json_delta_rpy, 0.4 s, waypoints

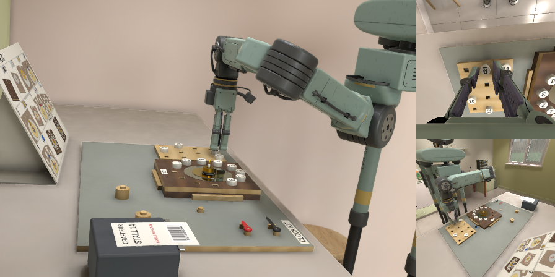R 539 -192 59, 0 0 -100, 8 100 0, 29. Base. Camera 890 1080 383, -24 -94 -24, -97 22 11

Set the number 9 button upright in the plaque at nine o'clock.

{"arm": {"position": {"x": 5.0, "y": -2.1, "z": -10.0}}}
